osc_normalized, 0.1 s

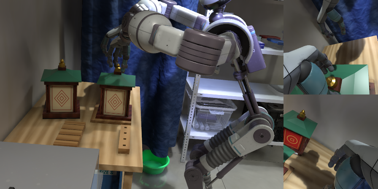R 652 69 1061, 0 0 -100, 95 32 0, 52, tips 21 22 153, 30 94 155, 6 94 154. L 540 275 1055, 4 -2 -100, -81 58 -4, 61, tips 22 -18 153, 33 -97 155, 9 -102 154. Base. Camera 80 1474 1410, 25 -90 -35, -95 -30 10

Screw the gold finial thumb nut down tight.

[0.000, 0.000, 0.000, 0.000, 0.000, 0.000, 0.12, 0.000, 0.000, 0.000, 0.000, 0.000, 0.000, 0.000, 0.000, 0.000, 0.000, 0.000, 0.000, 0.000, 0.000, 0.000, 0.09, 0.000, 0.000, 0.000, 0.000, 0.010, 0.000, 0.000, 0.010, 0.000, 0.000, 0.000, 0.000]
